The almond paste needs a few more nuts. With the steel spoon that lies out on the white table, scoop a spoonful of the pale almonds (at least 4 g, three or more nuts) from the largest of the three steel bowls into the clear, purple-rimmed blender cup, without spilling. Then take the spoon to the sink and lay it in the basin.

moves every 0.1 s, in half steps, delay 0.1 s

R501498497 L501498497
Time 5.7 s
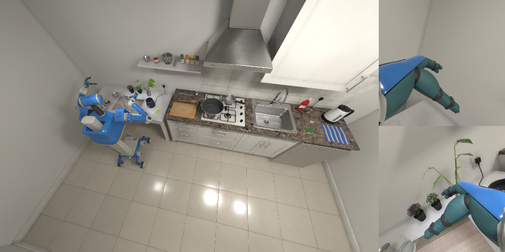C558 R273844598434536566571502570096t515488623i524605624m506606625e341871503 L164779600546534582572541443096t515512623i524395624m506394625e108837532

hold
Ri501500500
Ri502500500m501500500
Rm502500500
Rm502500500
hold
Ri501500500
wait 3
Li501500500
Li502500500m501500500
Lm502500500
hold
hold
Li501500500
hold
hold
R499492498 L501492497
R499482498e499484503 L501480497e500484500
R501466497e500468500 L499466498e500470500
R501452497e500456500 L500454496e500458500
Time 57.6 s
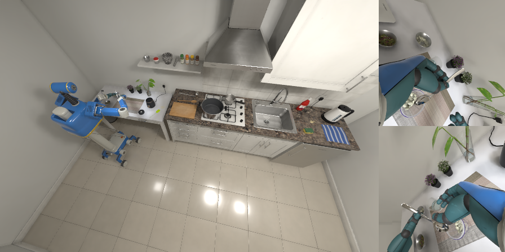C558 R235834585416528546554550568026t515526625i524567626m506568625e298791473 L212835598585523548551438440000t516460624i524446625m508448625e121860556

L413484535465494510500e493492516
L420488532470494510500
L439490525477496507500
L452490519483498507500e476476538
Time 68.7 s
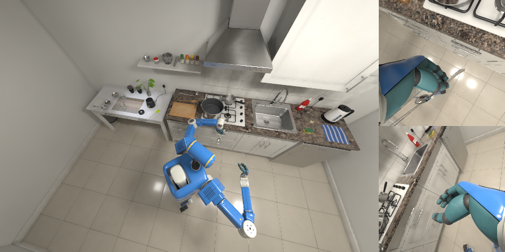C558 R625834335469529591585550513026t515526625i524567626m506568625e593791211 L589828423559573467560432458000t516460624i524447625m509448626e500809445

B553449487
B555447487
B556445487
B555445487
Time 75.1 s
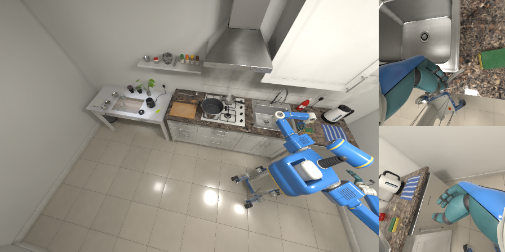C558 R882834321484528595586550499026t515526625i524567626m506568625e833791203 L823833441537577447538436433000t514459624i524446625m504447626e731787453

L408512567501518504500
L406510566503518503500
L405512564503518503500e441540470
L408510561504518505500e441510470
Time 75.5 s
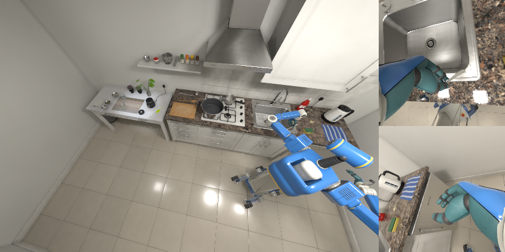C558 R883834321484528595586550499026t515526625i524567626m506568625e833791203 L802837456528578444529438427000t514459624i523447625m507447626e717797448

L407510563504520505500e448500472
L409510563501520504500t500481492i499506498m498512493
L411512562501518504500
L409512563503520503500
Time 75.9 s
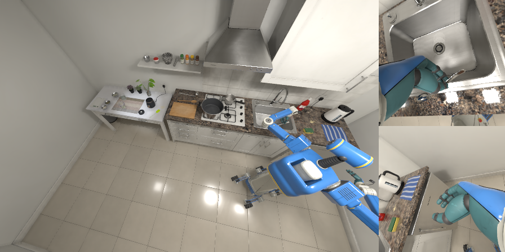C558 R882834321484528595586550499026t515526625i524567626m506568625e833791203 L783839469518579442521439423000t514459624i524447625m506447626e706800442

L413520563503520503500
L421534562503518503500
L436556556503514503500
L455576548503510503500e499512496
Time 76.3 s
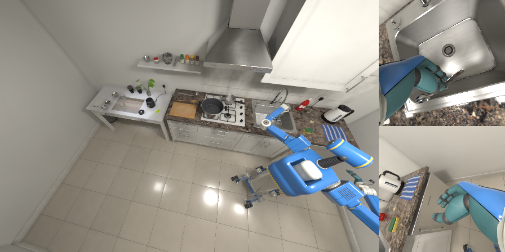C558 R882834321484528595586550499026t515526625i524567626m506568625e834791203 L766845483510581442511441420000t513459624i524447625m505447626e700803438

L475592540501506502500e510518503
L492602533e519532505
L502604525e525550503
L505606524
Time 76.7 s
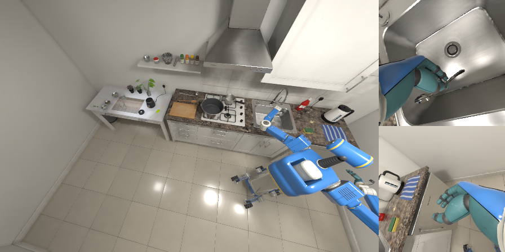C558 R882834321484528595586550499026t515526625i524567626m506568625e834791203 L762865491507581441509441420000t513459624i524447625m505447626e702808438

L505604524
L505602524
L503590518
L503570512
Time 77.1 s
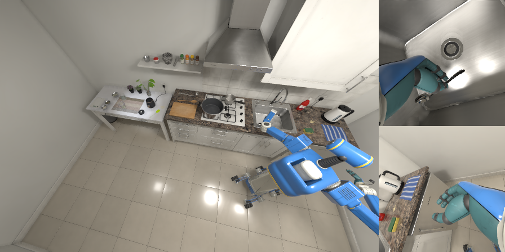C558 R883834321484528595586550499026t515526625i524567626m506568625e834791203 L763887496506581441509441420000t513459624i524447625m505447626e709818439

L500548506t501481493i498508497
L498536501
L497528499
L499526498
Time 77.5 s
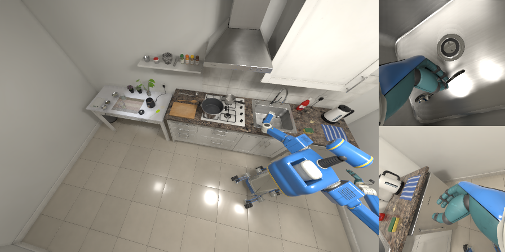C558 R883834321484528595586550499026t515526625i524567626m506568625e834791203 L763897498507581441509441420000t513460624i524447625m505447626e714824439

L501520497502500499500
hold
hold
Lt501481492m501510495
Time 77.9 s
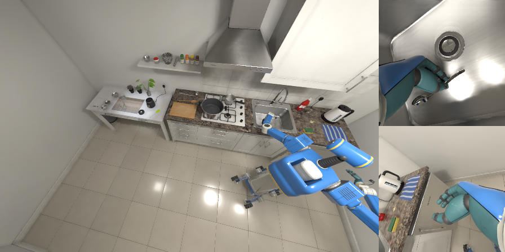C558 R883834321484528595586550499026t515526625i524567626m506568625e834791203 L763902498507581442509442419000t514460624i524447625m505448625e716826439

hold
hold
hold
L501494497
hold
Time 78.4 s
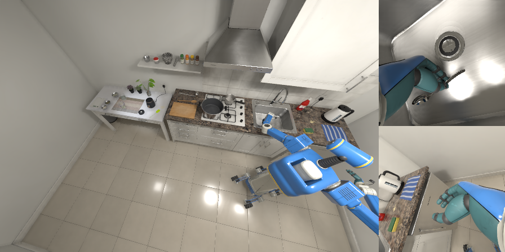C558 R883834321484528595586550499026t515526625i524567626m506568625e834791203 L763902498507581442509442419000t514459624i524446626m507448625e716826439

hold
hold
L500496496t500487495i498506497m499508496
L501494497t500496499i500502499m500502499
L501494508t500501500i500499500m500499500
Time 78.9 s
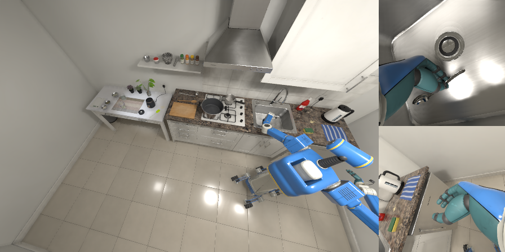C558 R883834321484528595586550499026t515526625i524567626m506568625e834791203 L764901497507581442509442419000t514460624i524447625m507448626e715826439

L500492522i500499500m500499500
L500488528t500502500i500497500m500497500
L500480526t500500499i500499500m500500499
L500460522t500508500i500492500m500491500
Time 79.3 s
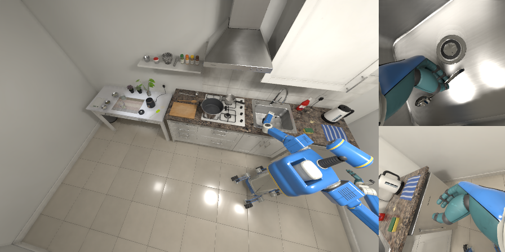C558 R882834321484528595586550499026t515526625i524567626m506568625e834791203 L764900501507581442509442419002t514462625i524444626m507446626e718826440

L497440514t500506500i500495500m500494500
L497418503t500517500i500484500m499483500
L496408489t501504500i500496500m499496500
L496398480t501513500i500487500m499487500
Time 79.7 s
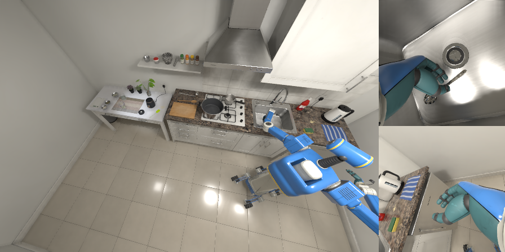C558 R883834321484528595586550499026t515526625i524567626m506568625e834791203 L764890504507581442509442419018t514470625i524436626m507437626e718821443

L494392474t501503500i500497500m500497500
L494388474t500513500i500488500m500487500
L493390473t500503500i500498500m500497500
L493394466t500512500i500489500m500489500e469456493
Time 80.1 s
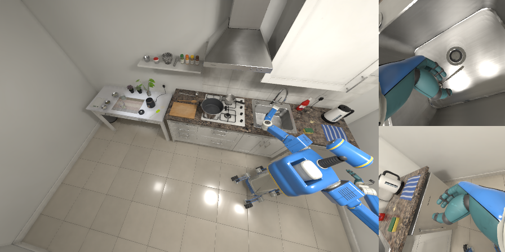C558 R882834321484528595586550499026t515526625i524567626m506568625e834791203 L763869500507582443509442419038t515479625i524426626m506426626e710812442

L492400454t500503500i500497500m500497500
L489414435t500510500i500490500m500490500
L486430417t500503500i500497500m500497500
L483452403t500509499i500492499m500492499
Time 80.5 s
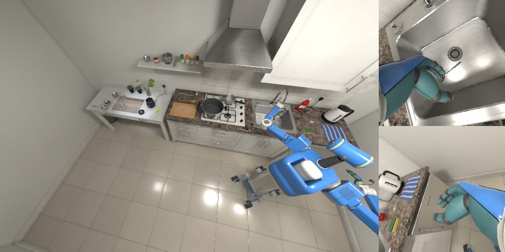C558 R883834321484528595586550499026t515526625i524567626m506568625e834791203 L762851493507582443509442419054t515487625i524419626m506419626e702805439

L482466397t500505499
L481474393t500508500i499493500m500493500
L481476393m500496500
L482478395t500505500i500495500m500495500e459508452
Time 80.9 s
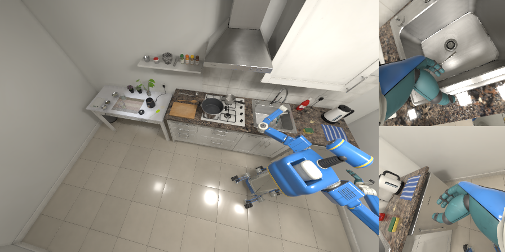C558 R882834321484528595586550499026t515526625i524567626m506568625e834791203 L758841471507582443509443419071t515496624i524410625m507410625e692808429

L484478401t500504500i500496500m500496500e455482453
L488482421e464476463
L491488445
L495494472
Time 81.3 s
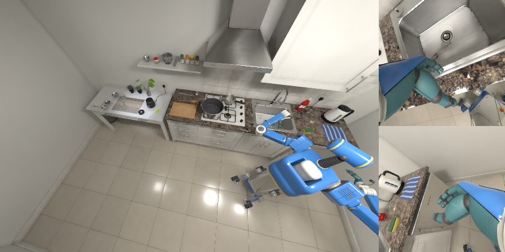C558 R882834321484528595586550499026t515526625i524567626m506568625e834791203 L755837452507582443509443419082t515502624i524404625m507405625e683806420

L498498490
hold
hold
hold
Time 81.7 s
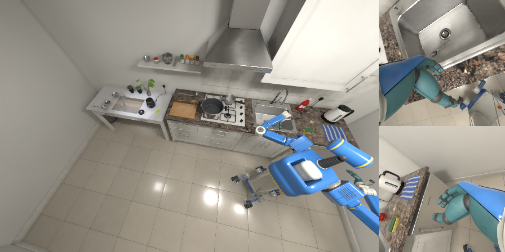C558 R883834321484528595586550499026t515526625i524567626m506568625e834791203 L754837448507581442509442419083t515503624i524404626m507404626e682807418

hold
hold
hold
hold
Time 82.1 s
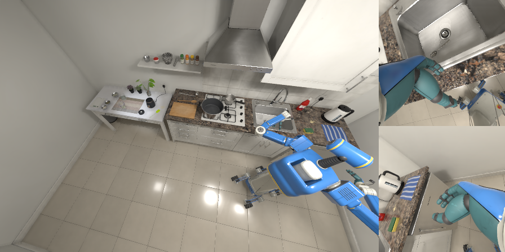C558 R882834321484528595586550499026t515526625i524567626m506568625e834791203 L754837448507581442509442419083t515503624i524404626m507404626e682807418

hold
hold
hold
hold
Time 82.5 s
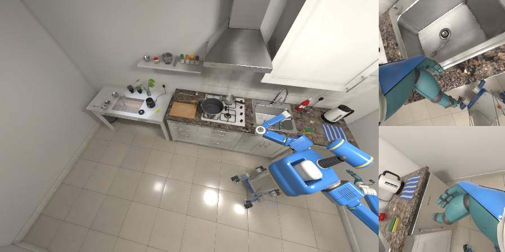C558 R883834321484528595586550499026t515526625i524567626m506568625e834791203 L754837448507581442509442419083t515503624i524404626m507404626e682807418

done
